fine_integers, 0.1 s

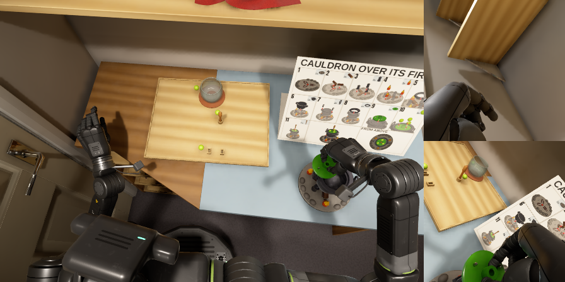R 354 -466 171, 1 1 -100, 90 43 1, 5, tips 16 33 124, 16 60 125, 7 45 62, -10 43 56, -22 42 51. L 521 213 154, 94 26 -24, -23 -9 -97, 22, tips 15 -21 124, 15 -72 125, 7 -43 74, -10 -40 66, -22 -39 60. Base. Camera 120 -179 927, 37 4 -93, 1 -100 -4
35444,-46579,17136,16736,26504,167,484,1557,3257,12431,1555,6019,12513,665,4463,6249,-1006,4318,5597,-2196,4214,5108,52079,21277,15384,-15425,11443,-9261,2192,1463,-2084,12405,1511,-7231,12531,660,-4321,7403,-1008,-4000,6613,-2152,-3928,5954,0,0,0

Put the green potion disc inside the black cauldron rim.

33615,-50059,15524,17357,26205,39,0,1620,4341,12058,1720,4924,12139,661,4465,6240,-1016,4342,5573,-2160,4218,5120,52077,21276,15422,-15442,11443,-9256,2238,1478,-2171,12380,1492,-7225,12529,658,-4329,7420,-1015,-4003,6540,-2089,-3934,5903,3,1,1
